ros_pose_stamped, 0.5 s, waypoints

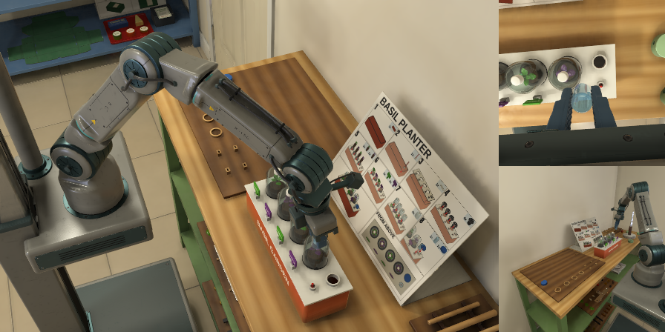R 473 -426 221, 17 1 -99, 1 -100 -1, 22. Base. Camera 113 -1039 1174, 23 65 -73, 94 -35 -1
pose: {position: {x: 0.4727, y: -0.4261, z: 0.2212}, orientation: {x: -0.996, y: -0.006, z: -0.086, w: 0.003}}
gripper: {position: 0.0219}
base: {forward: 0.0000, left: 0.0000, turn_left: 0.000}

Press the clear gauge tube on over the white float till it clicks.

pose: {position: {x: 0.4530, y: -0.4620, z: 0.1534}, orientation: {x: -0.996, y: -0.006, z: -0.085, w: 0.001}}
gripper: {position: 0.0105}
